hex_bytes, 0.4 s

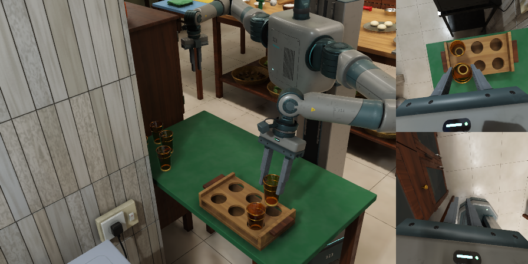R -59 780 1902, 0 100 0, 91 0 42, 22. L 168 756 909, -20 97 -17, -65 0 76, 54. Base. Camera 1648, -3 52 85, 100 7 0

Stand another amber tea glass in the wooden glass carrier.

800800800800800800D427E47C886A8008008009AF800800800
